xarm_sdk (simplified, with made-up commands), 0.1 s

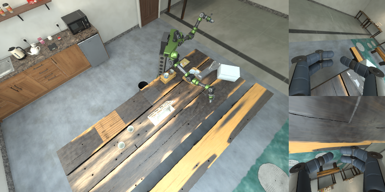R 769 -641 178, 50 13 -85, 21 94 26, 14, tips 0 -16 130, 12 15 130, -12 15 131. L 582 654 533, 84 20 -51, 42 -83 37, 14, tips 0 16 129, 12 -15 131, -12 -15 131. Base. Camera 120 -1633 1850, -18 42 -89, 96 28 -6
right.set_servo_cartesian([768.7, -641.2, 177.8, 162.9, 26.7, 159.8])
right.set_gripper_position(95)
right.move_thumb(0.0, -16.2, 129.5)
right.move_index(11.5, 15.1, 130.5)
right.move_middle(-11.5, 14.9, 130.8)
left.set_servo_cartesian([582.4, 653.8, 532.7, 144.3, -51.0, 56.0])
left.set_gripper_position(95)
left.move_thumb(0.0, 16.2, 129.1)
left.move_index(11.5, -14.9, 130.7)
left.move_middle(-11.5, -15.1, 130.8)
base.move(0.0, 0.0, 0.0)

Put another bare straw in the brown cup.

right.set_servo_cartesian([768.0, -641.4, 177.0, 162.9, 26.6, 159.8])
right.set_gripper_position(93)
right.move_thumb(0.0, -15.6, 129.3)
right.move_index(11.5, 15.8, 131.0)
right.move_middle(-11.5, 14.3, 130.3)
left.set_servo_cartesian([582.5, 653.8, 532.3, 144.4, -51.0, 56.0])
left.set_gripper_position(99)
left.move_thumb(0.0, 16.8, 129.6)
left.move_index(11.5, -14.9, 130.3)
left.move_middle(-11.5, -15.3, 130.9)
base.move(-0.1, 0.1, 0.0)
